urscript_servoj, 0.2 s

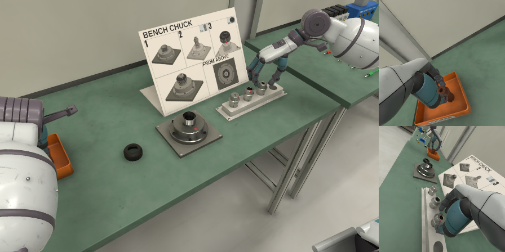R joints 116 43 -67 95 99 -69 -22, 788 -80 87, 2 6 -100, 31 95 7, 39, tips 22 29 153, 30 87 154, 6 90 154. L joints 139 88 -94 96 71 -62 31, 717 693 96, 8 2 -100, -94 -34 -8, 20, tips 22 -38 153, 30 -78 154, 6 -77 154. Torso joints 283. Camera 111 528 669, 66 -30 -69, -39 -92 3
servoj([2.0238, 0.7498, -1.1696, 1.6632, 1.7318, -1.1982, -0.3918]) # right
rq_move(171) # right
set_thumb([0.022, 0.029, 0.153]) # right
set_index([0.030, 0.087, 0.154]) # right
set_middle([0.006, 0.090, 0.154]) # right
servoj([2.4215, 1.5416, -1.6324, 1.6696, 1.2465, -1.0883, 0.5426]) # left
rq_move(213) # left
set_thumb([0.022, -0.038, 0.153]) # left
set_index([0.030, -0.078, 0.154]) # left
set_middle([0.006, -0.077, 0.154]) # left
set_torso([0.283])

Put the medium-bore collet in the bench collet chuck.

servoj([2.0136, 0.7526, -1.1701, 1.6693, 1.7254, -1.1889, -0.3934]) # right
rq_move(185) # right
set_thumb([0.022, 0.032, 0.153]) # right
set_index([0.030, 0.084, 0.155]) # right
set_middle([0.006, 0.085, 0.155]) # right
servoj([2.3994, 1.5480, -1.6379, 1.6776, 1.2370, -1.0613, 0.5541]) # left
rq_move(244) # left
set_thumb([0.022, -0.044, 0.152]) # left
set_index([0.030, -0.074, 0.153]) # left
set_middle([0.006, -0.075, 0.154]) # left
